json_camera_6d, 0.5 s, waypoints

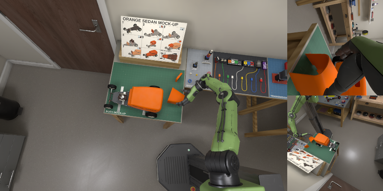R 266 14 1318, -70 7 71, -26 90 -35, 96, tips 15 -12 123, 21 104 125, 4 106 125, -12 107 122. Base. Camera 2220, 0 -26 -97
{"arm": {"position": [0.266, 0.014, 1.318], "rotation": [0.664, 0.429, 0.613, -0.263, 0.901, -0.346], "gripper": 0.096, "thumb": [0.015, -0.012, 0.123], "index": [0.021, 0.104, 0.125], "middle": [0.004, 0.106, 0.125], "ring": [-0.012, 0.107, 0.122]}, "base": [0.000, 0.000, 0.000]}

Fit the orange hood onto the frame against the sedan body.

{"arm": {"position": [0.254, 0.017, 1.348], "rotation": [0.661, 0.435, 0.612, -0.351, 0.899, -0.261], "gripper": 0.095, "thumb": [0.015, -0.012, 0.123], "index": [0.022, 0.105, 0.125], "middle": [0.004, 0.106, 0.125], "ring": [-0.012, 0.107, 0.122]}, "base": [0.000, 0.000, 0.000]}
